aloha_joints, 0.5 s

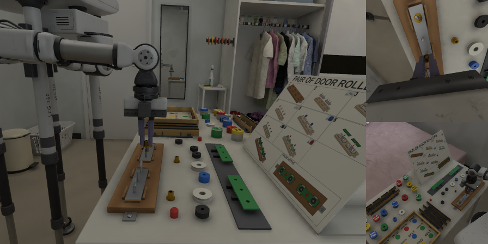R joints 99 95 -91 121 -86 87 -84, 565 -260 69, 0 0 -100, 96 28 0, 11. Torso joints 556. Base. Camera 792 -794 274, -22 94 -25, 97 23 4
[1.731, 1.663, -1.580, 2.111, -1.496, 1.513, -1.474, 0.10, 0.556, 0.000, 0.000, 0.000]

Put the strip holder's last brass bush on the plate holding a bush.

[1.730, 1.647, -1.610, 2.112, -1.525, 1.495, -1.471, 0.00, 0.556, 0.000, 0.000, 0.000]
